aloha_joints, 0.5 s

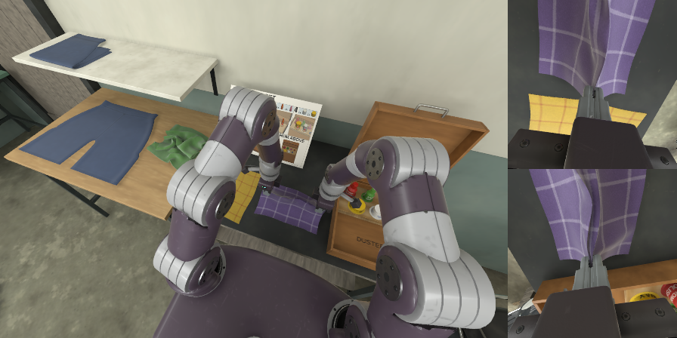R joints -16 26 37 93 -1 24 -73, 416 -86 80, 0 0 -100, 100 0 0, 4. L joints -11 33 22 105 -1 20 -79, 416 123 80, 0 0 -100, -100 0 0, 2. Torso joints 729. Base. Head 21 54. Camera 11 26 795, 55 21 -81, 36 -93 0
[-0.186, 0.580, 0.381, 1.837, -0.011, 0.343, -1.376, 0.02, -0.284, 0.453, 0.640, 1.626, -0.013, 0.421, -1.277, 0.04, 0.729, 0.000, 0.000, 0.000, 0.363, 0.936]

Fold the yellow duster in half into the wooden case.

[-0.165, 0.563, 0.232, 1.681, -0.005, 0.671, -1.405, 0.00, -0.251, 0.464, 0.470, 1.482, -0.007, 0.731, -1.316, 0.06, 0.729, 0.000, 0.000, 0.001, 0.363, 0.936]
